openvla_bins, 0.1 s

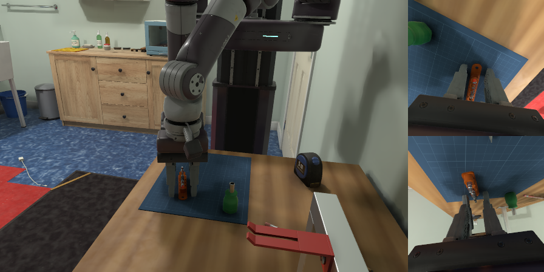R -46 62 614, 4 89 -45, 100 0 8, 28. L -44 108 591, -3 92 40, -100 1 -8, 34. Camera 353, 3 -92 -39

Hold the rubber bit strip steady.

128 128 128 128 128 128 76 128 128 128 128 128 128 92
